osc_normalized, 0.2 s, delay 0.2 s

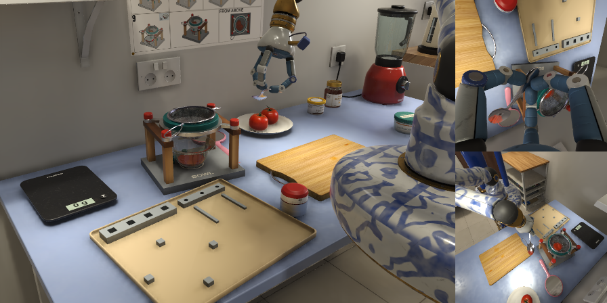R 502 -7 246, -11 42 -90, 63 73 26, 8, tips 0 -16 132, 4 6 131, -11 6 131. Base. Camera -169 693 526, 69 -60 -42, -65 -76 1

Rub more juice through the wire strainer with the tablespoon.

[0.225, 0.222, 0.112, 0.185, 0.122, -0.303, 1.00, 0.000, 0.000, 0.000, 0.000, 0.000, 0.000, 0.000, 0.000, 0.000, 0.000, 0.000, 0.000]
